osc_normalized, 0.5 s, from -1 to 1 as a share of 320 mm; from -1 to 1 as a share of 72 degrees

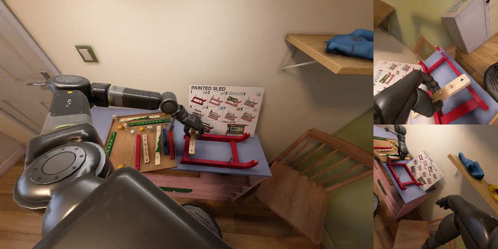R 471 -400 410, 0 0 -100, 57 82 0, 96, tips 15 -12 123, 21 106 124, 4 106 125, -13 107 122, -28 104 102. L 379 226 144, 2 1 -100, -49 87 0, 21, tips 15 -28 124, 24 -63 126, 6 -64 125, -10 -42 56, -22 -42 50. Base. Head 34 49. Camera 58 44 653, 54 37 -75, 57 -82 0

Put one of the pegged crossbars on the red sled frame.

[0.000, 0.000, 0.000, 0.000, 0.000, 0.000, -1.00, 0.000, 0.000, 0.000, 0.000, 0.000, 0.000, 0.000, 0.000, 0.000, 0.000, 0.000, 0.000, 0.000, 0.000, 0.000, -0.003, 0.008, -0.014, 0.000, 0.000, 0.000, 0.88, 0.000, 0.000, 0.000, 0.000, 0.000, 0.000, 0.000, 0.000, 0.000, 0.000, 0.000, 0.000, 0.000, 0.000, 0.000, 0.000, 0.000, 0.000, 0.000, 0.000]
